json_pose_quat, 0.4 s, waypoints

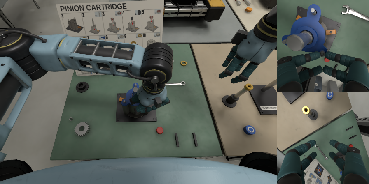R 372 -295 216, 0 1 -100, -86 51 0, 34, tips 19 -25 131, 19 25 131, -19 25 131, -19 -25 131. L 312 -48 105, 0 0 -100, 32 -95 0, 8, tips 19 12 109, 19 -13 109, -19 -8 107, -19 8 108. Base. Camera 120 -4 545, 49 -1 -87, -3 -100 0
{"right": {"position": [0.372, -0.295, 0.216], "rotation": [0.003, -0.494, 0.870, 0.001], "gripper": 0.034, "thumb": [0.019, -0.025, 0.131], "index": [0.019, 0.025, 0.131], "middle": [-0.019, 0.025, 0.131], "ring": [-0.019, -0.025, 0.131]}, "left": {"position": [0.312, -0.048, 0.105], "rotation": [0.002, -0.987, -0.163, 0.000], "gripper": 0.008, "thumb": [0.019, 0.012, 0.109], "index": [0.019, -0.013, 0.109], "middle": [-0.019, -0.008, 0.107], "ring": [-0.019, 0.008, 0.108]}, "base": [0.000, 0.000, 0.000]}

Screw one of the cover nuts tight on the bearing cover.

{"right": {"position": [0.371, -0.295, 0.217], "rotation": [0.001, -0.491, 0.871, -0.002], "gripper": 0.033, "ring": [-0.019, -0.024, 0.131]}, "left": {"position": [0.325, -0.059, 0.105], "rotation": [0.000, -0.778, -0.629, -0.002], "gripper": 0.013, "thumb": [0.019, 0.014, 0.109], "index": [0.019, -0.014, 0.109], "middle": [-0.019, -0.012, 0.108], "ring": [-0.019, 0.013, 0.108]}}
